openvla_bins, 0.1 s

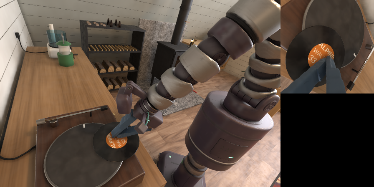R -92 153 505, -64 61 47, -77 -54 -34, 0. Camera 519, 16 -82 -55

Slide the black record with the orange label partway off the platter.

128 126 125 127 126 130 0
